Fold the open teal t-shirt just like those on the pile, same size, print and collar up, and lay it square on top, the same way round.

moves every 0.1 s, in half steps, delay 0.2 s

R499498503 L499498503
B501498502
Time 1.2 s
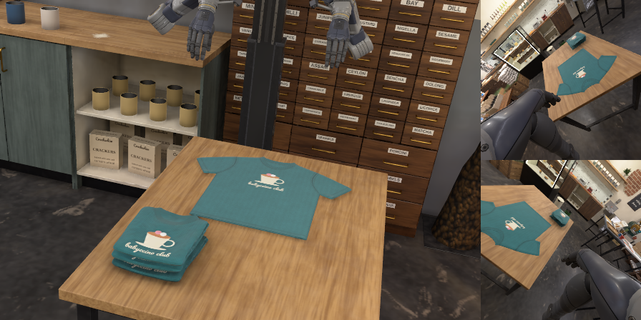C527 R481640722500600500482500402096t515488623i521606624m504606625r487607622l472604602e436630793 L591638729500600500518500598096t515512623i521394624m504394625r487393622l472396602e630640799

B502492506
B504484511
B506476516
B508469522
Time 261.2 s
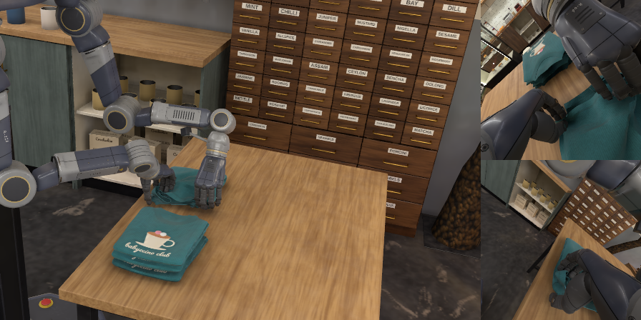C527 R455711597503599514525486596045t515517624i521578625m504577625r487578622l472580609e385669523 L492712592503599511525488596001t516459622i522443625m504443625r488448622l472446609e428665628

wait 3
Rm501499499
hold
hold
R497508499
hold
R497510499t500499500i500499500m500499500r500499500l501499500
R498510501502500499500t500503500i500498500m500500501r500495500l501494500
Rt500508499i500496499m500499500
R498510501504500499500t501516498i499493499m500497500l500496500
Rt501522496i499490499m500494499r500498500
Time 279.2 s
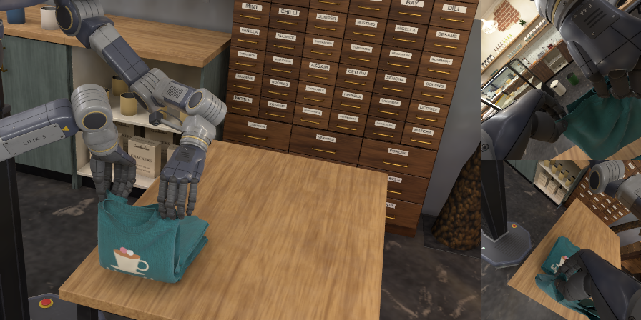C527 R442659502495598479525522594000t516545622i520558626m503556625r488551622l472553609e374631463 L477659492494597476525525594000t516458622i522443625m504444625r488449622l472447609e453632594

R508504533496500501500 L506504534496500501500
R509504535496500501500 L507504536496500501500
R507502536494500502500 L508504538494500502500i498514495
R507502539494500502500 L508502538494500502500
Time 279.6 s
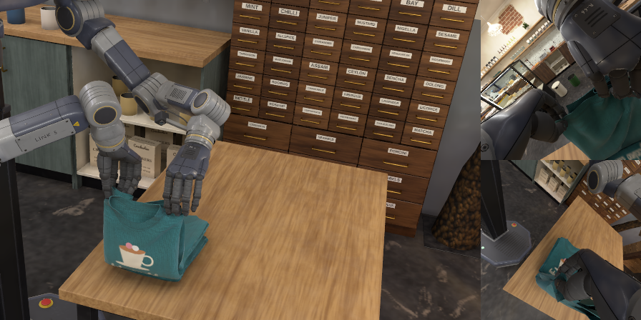C527 R443661508494597476525525594000t516545622i520558626m503556625r488551622l472553609e379630463 L479661499493596473524528593000t516458622i522443625m504444625r488449622l472447609e453637600

R508504540494500502500 L508504538494502502500
R508504538494500502500 L508504538494502502500i499515494
R508506538494500502500 L508506538494500502500m501506498
R508510538494500502500 L508510538494500502500
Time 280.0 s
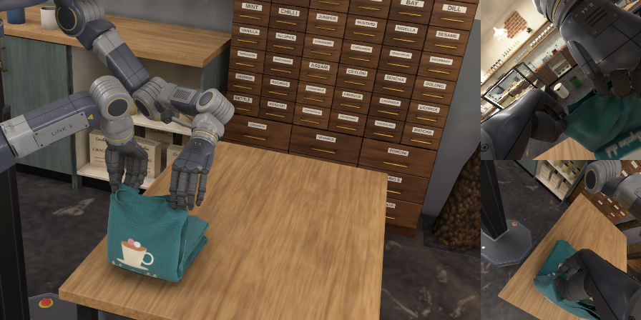C527 R445662516493596471524530592000t516545622i520558626m503556625r488551622l472553609e387630464 L481662506491595469524533591000t515458622i521443626m504445624r488449622l472447609e452642607

R508514538494500502500 L508514538494500502500l500501500
R507516536494500502500e534494511 L507516536494500502500t502480491r500501500
R506518534494500502500 L506518534494500502500
R508518533493500500500 L506518534494500502500
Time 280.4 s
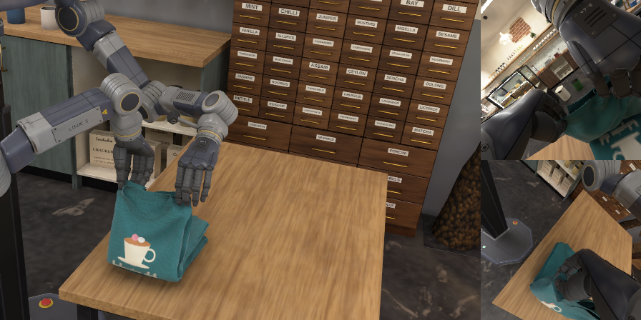C527 R447664524491594467524534591000t516545622i520558626m503556625r488551622l472553609e395629467 L483664514490593464524537590000t516458622i521443626m505445625r488449622l472447609e450647612

R508518533494500502500 L505520533494500502500
R507520532494500502500 L507520532492500503500e493512522
R506520530496500501500 L507520529
R504520528496500501500 L506522527495500503500
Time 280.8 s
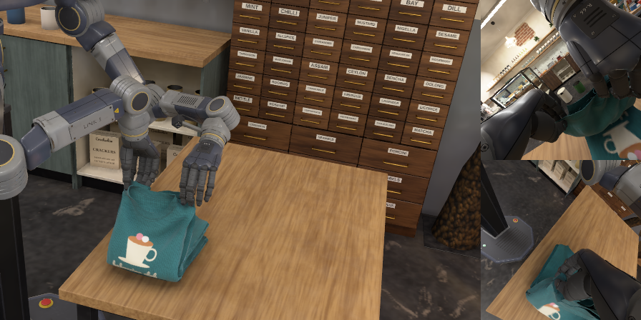C527 R449669531490592462523539589000t516545622i520558626m503556625r488551622l472553609e402629470 L485669521489591459523542588000t516458622i521443626m505445625r488450622l472448609e447651617

R503520527494500502500 L503520527494500502500
R504520524494500502500 L502518525494500502500
R504518524494500499500 L504516524496500501500
R503516522496500501500 L504518521496500501500
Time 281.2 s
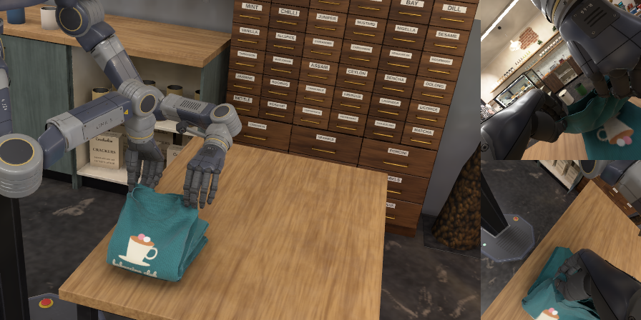C527 R451674537488590458523543587000t516545622i520558626m503556625r488551622l472553609e408630475 L486674527488589455523546586000t516458622i521443626m505445625r488450622l472448609e445654621

R503514519496500501500 L503516519496500501500
R502514518496500501500 L503514519497500502500
R501514516 L502514518497500502500
R503512515497500499500 L500512514496500501500
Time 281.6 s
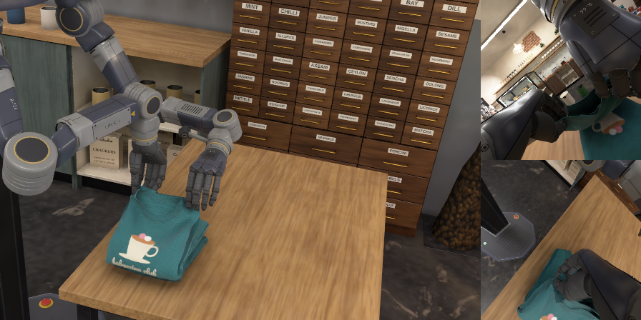C527 R452678541488588455523547585000t516545622i520558626m503556625r488551622l472553609e412631479 L487677532487587452522550584000t516458622i521443626m505445625r488450622l472448609e443656623

R502510513496500501500 L501510512
R501508512 L501508512498500501500
hold
R497500502
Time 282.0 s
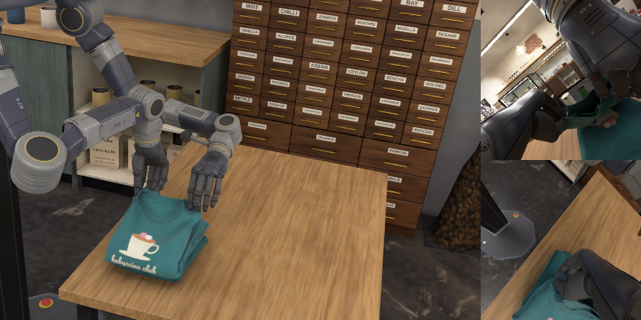C527 R453680544487587452522550584000t516545622i520558626m503556625r488551622l472553609e415631482 L488680535486585450522552582000t516458622i521443626m505445625r488450622l472448609e441657624

hold
hold
hold
hold
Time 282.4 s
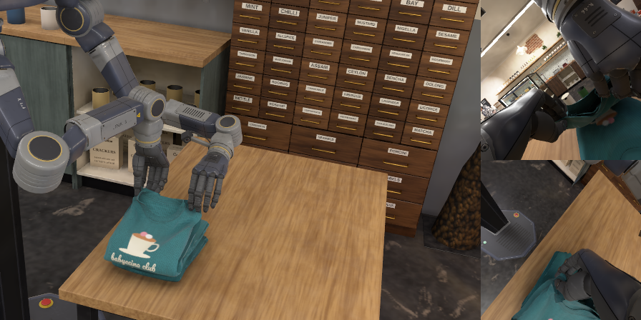C527 R453681545487587452522550584000t516545622i520558626m503556625r488551622l472553609e416631482 L488681535486585449522553582000t516458622i521443626m505445625r488450622l472448609e441657624

R500500500 L498500501
L499500498
hold
L498498501
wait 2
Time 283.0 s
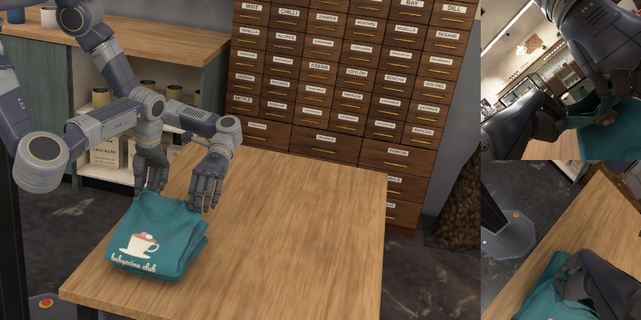C527 R453681545487587452522550584000t516545622i520558626m503556625r488551622l472553609e416632482 L488681535486585449522553582000t516458622i521443626m505445625r488450622l472448609e441657624

hold
R498502504498500501500 L498502504
R499504506 L500504507497500499500
R499506510497500499500 L501506512
R502508513497500499500 L501508512498500501500
R502510513497500499500 L502510513497500502500
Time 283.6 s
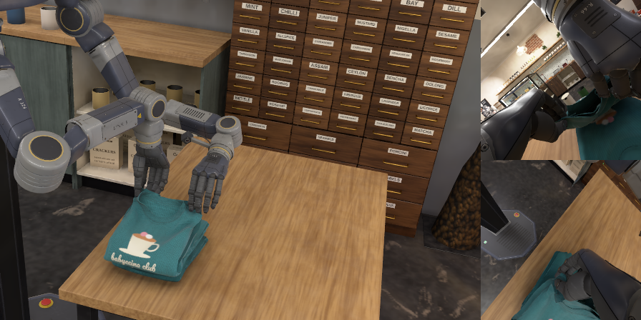C527 R453682545487586451522550584000t516545622i520558626m503556625r488551622l472553609e416632483 L489682536486585449522553582000t516458622i521443626m505445625r488450622l472448609e441657624

R503512515497500502500e516496513 L503512515496500501500
R502512518497500502500e518494517 L501512516496500501500
R502512518496500501500 L502512518496500501500
R502514518496500501500 L502514518496500501500
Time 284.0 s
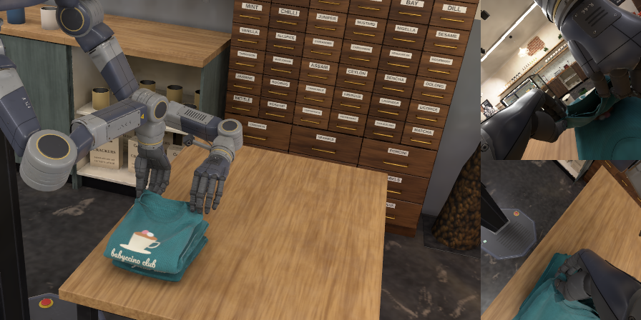C527 R454684548486585449522553582000t516545622i520558626m503556625r488551622l472553609e419631486 L489684538485583447521555580000t515458622i521443626m505445625r488450622l472448609e440657625

R502514518496500501500 L502514518496500501500
R502512518494500502500 L503512519494500502500
R502512518494500502500 L503510519494500502500
R502512518496500501500 L502510518
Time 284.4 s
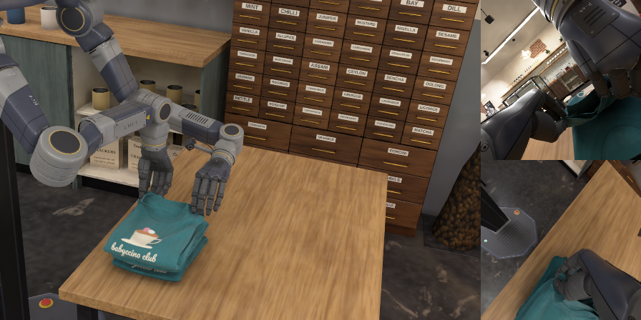C527 R455687552486583446521555580000t516545622i520558626m503556625r488551622l472553609e422631490 L490687542485581444521558578000t515458622i521443626m505445625r488450622l472448609e440658626

R501510516497500499500 L503510515498500501500
R502508513497500499500 L502510513497500502500
R502508513 L501506512
R501506512498500501500 L501504512497500499500
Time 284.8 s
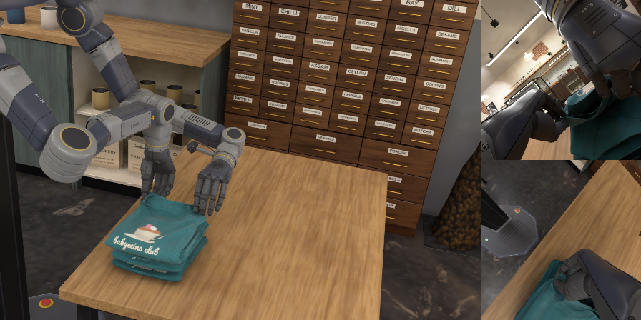C527 R456690555485581443521559578000t516545622i520558626m503556625r488551622l472553609e425632495 L491690546484579441520561577000t515457622i521443626m505445625r488450622l472448609e440658627

R501504509 L501504509
hold
hold
hold
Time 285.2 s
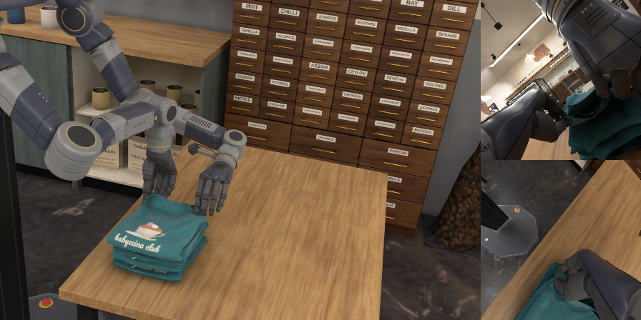C527 R456692558484580442520560577000t516545622i520558626m503556625r488551622l472553609e427632498 L492692548484578439520563575000t515457622i521443626m505445625r488450622l472448609e440658627

hold
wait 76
R498500501 L497500502
R499502503 L498502504
R502504506 L500502507
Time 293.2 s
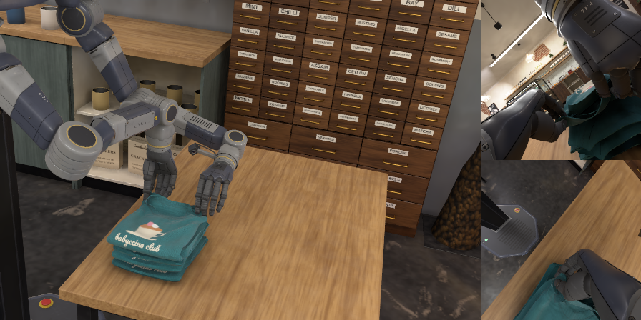C527 R456692558484580442520560577000t516545622i520558626m503556625r488551622l472553609e427632498 L492692548484578439520563575000t515457622i521443626m505445625r488450622l472448609e440658627

R501504509 L501502509
R501504509 L501504509
R501506509 L501506509
R501506509 L501506509
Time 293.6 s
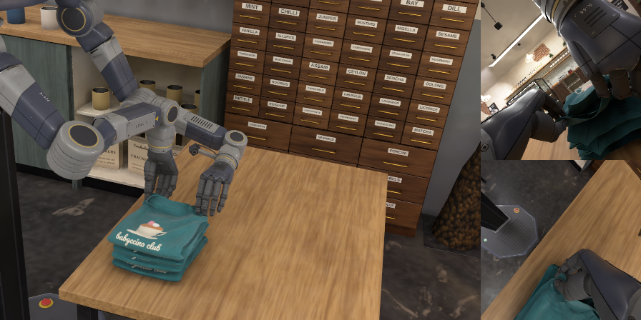C527 R457693559484580442520560577000t516545622i520558626m503556625r488551622l472553609e427632500 L492693550484578439520563575000t515457622i521443626m505445625r488450622l472448609e440658628

R501506509 L502506511
R501506509 L501506509
R501506509 L500506507
R502504506 L500504507
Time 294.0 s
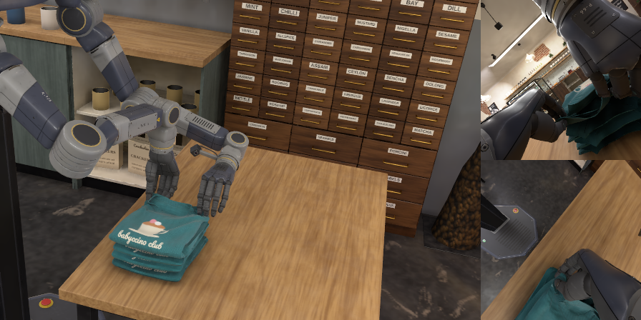C527 R458694561484580442520560577000t516545622i520558626m503556625r488551622l472553609e428633502 L493694552484578439520563575000t515457622i521443626m505445625r488450622l472448609e440657628

R501502504 L501502504
L499500503
R498500501
hold
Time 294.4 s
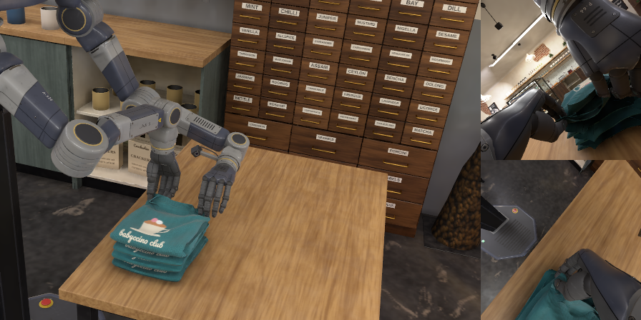C527 R458695563484580442520560577000t516545622i520558626m503556625r488551622l472553609e429633503 L494695553484578439520563575000t515457622i521443626m505445625r488450622l472448609e441657628

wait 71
Rt502515493i500486495m501495498l500501500 L498500501t502484493i499514494m500505497r500499500l500499500
R498500501t500505498i500492497m501498499r500504500l500504500 Lt501494498i500508497m500502499r500496500l500496500
Rt499494501i500498499m500502500r500507500l500505500 Lt500504501i500501499m499498500r500493500l500494500
Rt499491502i499500500m500503501r500507500l500506500 L498498501t500507502i500500499m500498500r500493500
R498500501t499491502i500501500l500505500 Lt500507502m500498500r500495500l500495500
Rt499493501 Lt500506501i500499500
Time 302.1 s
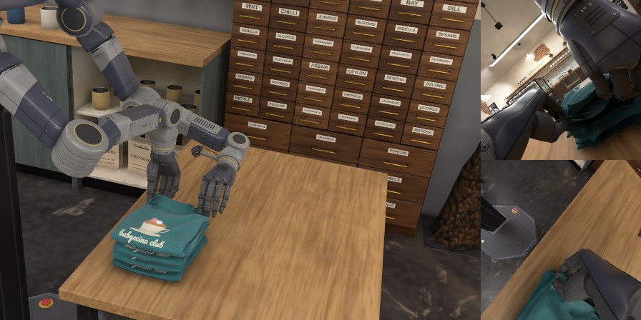C527 R458695563484580442520560577001t516541623i521557625m504557625r488556622l472557609e429633503 L494696553484578439520563575003t515460623i521442626m504443625r488445622l472443609e441657628

Rt499491501i500505500m500504500r500504500l500505500 Lt500509501i500496500m500495500r500495500l500494500
R497498499t500495500 Lt500509501m500496500
Rt500499500i500503500 Lt499509501
R500498500 L498500501
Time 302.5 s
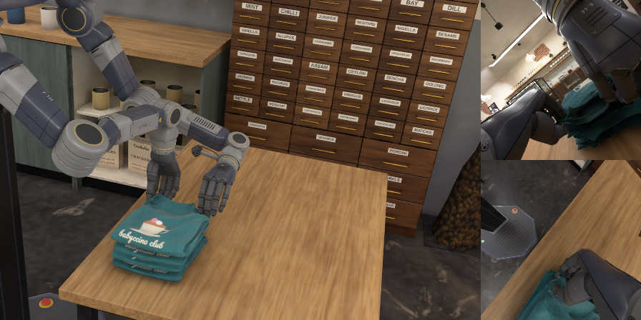C527 R458695563484580442520560577014t514531625i521560625m504560625r488561622l472563609e429633504 L494695553484578439520563575011t515466624i521440625m504439625r488439622l472437609e441657628

Rt500498500i500504500m500504500r500504500l500504500 Lt499511500i500496500m500496500r500496500l500496500
R498496501t501500500i500501500m500501500r500501500l500501500 L497498502t499509501i500498500m500499500r500499500l500498500
R498496501t500494500i500506500m500506500r500506500l500506500 L498498504t499514500i500494500m500494500r500494500l500494500
R499496503t500498500i500502500m500502500r500502500l500501500 L498496504t500506500i500497500m500498500r500498500l501498500
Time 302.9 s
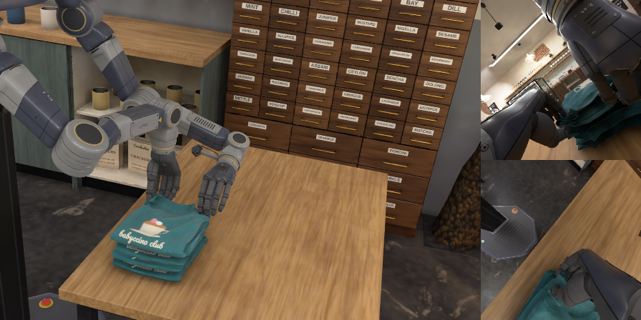C527 R458695563484580442520560577019t515530624i521564625m504564626r488564622l472566609e429633504 L494695553484578439520563575019t515471624i521436625m504436625r488435622l472433609e441657628

R499494506t500493500i500506500m500506500r500507500l500507500 L499494506i500494500m500494500r500494500l501494500
R499494510t500499500i500502500m500502500r500502500l500501500 L501494509t501497500i500497500m500497500r500497500l500497500
R502496513t500494500i500506500m500506500r500506500l500506500 L501494512t501500500i500495500m500494500r500495500l500495500
R503496515502500499500t500499500i500501500m500501500r500501500l501500500 L503494515503500498500t500499500i500498500m500498500r500498500l500498500
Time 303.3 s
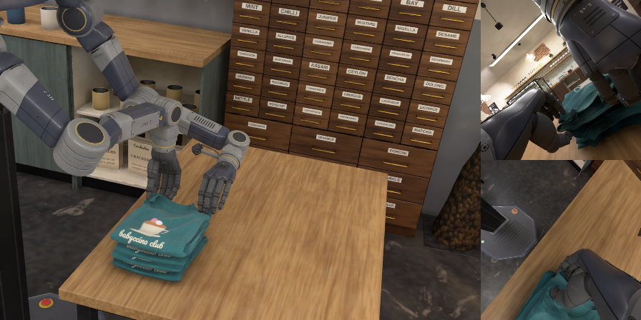C527 R459694564485580442520560577028t515525624i521569625m504569626r488570622l472571610e429633504 L494695555484578439520563575034t514480624i521431625m504431625r487430622l473428610e441657629

R503494519503500498500t500495500i500505500m500505500r500505500l500505500 L503494519504500499500t500503500i500496500m500496500r500496500l500496500
R504492524506500498500t500499500i500499500m500500499r500500499l500500499 L504492524504500499500t500501500i500499500m500499500r500499500l500499500
R504490524506500498500t500495500i500504500m500504500r500504500l500505500e509492511 L504490524506500498500t500503500i500497500m500497500r500497500l500497500
R504486524508500497500t500499500i500500499m501500500r500499500l500501500 L504486524508500497500t500501500i500499500m500499500r500499500l500499500
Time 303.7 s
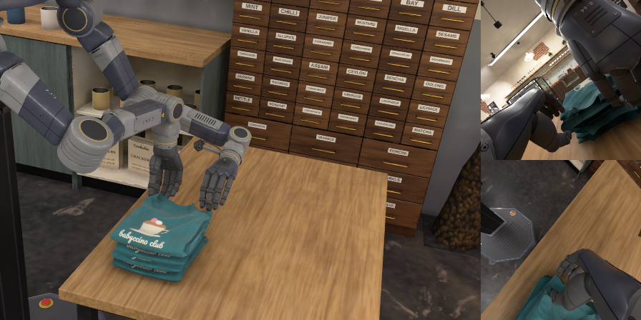C527 R460693568485581443521558578036t515521624i521573625m504573625r488574622l472575610e430632507 L495694559484579441520561577038t515480624i521427625m504427625r487426622l472424610e441657630

R504482521509500496500t500497500i500503500m500503500r500503500l500504500 L504482524509500496500t500502500i500498500m500498500r500498500l500497500
R503476519512500497500i500502500l500502500 L503476519512500497500
R502472513512500497500 L502472513512500497500e508494516
R500468507512500497500 L500468507512500497500r500499500
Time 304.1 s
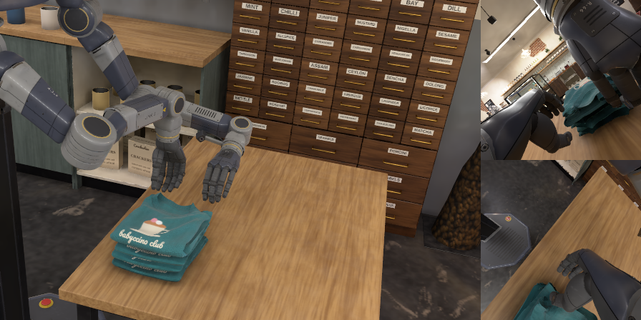C527 R461690574487585449522553582041t515519624i521575625m504575625r488575622l472578609e432631508 L497690564486583446521555580042t515482624i521425625m504425625r487424622l472422610e440657633

R498470504512500497500 L499468506512500497500
R498472501511500498500 L498470504511500498500
R499480498506500498500 L497480499506500498500
hold
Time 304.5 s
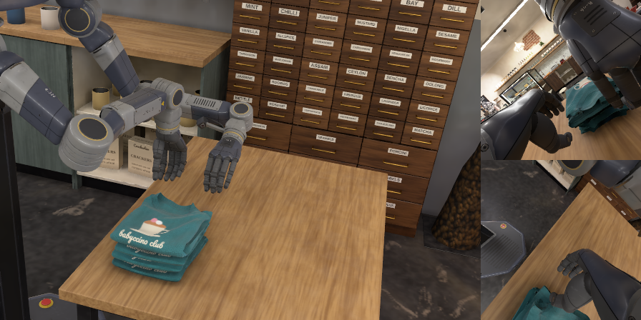C527 R462684576489590457523544587043t515518624i521576625m504576625r488577622l472579609e431631506 L497684567488588454522547585043t515482624i521424625m504424625r487423622l472421610e441657636

hold
R497500499502500499500 L497498499502500499500t500501500i500499500m500499500r500499500
R496496493506500498500t500493500i500506500m500506500r500506500l500505500 L496494493506500498500t500507500i500494500m500494500r500494500l500494500
R496490486511500498500 L491490487511500498500m500494500
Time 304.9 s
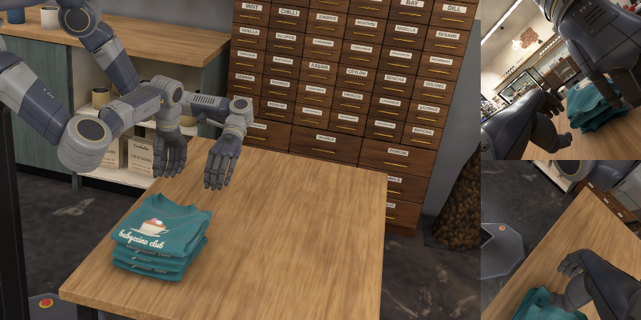C527 R462682576489591459523542588043t515518624i521576625m504576625r488577622l472579609e431631505 L497683567488589456523545586043t515482624i521424625m504424625r487423622l472421610e442656636

R495488482514500496500m500505500l500504500 L489488483514500496500
R494488480516500494500 L491488482516500494500i500498500
R494488480518500495500 L489488481518500495500
R493488478520500494500e462516461 L488488479520500494500
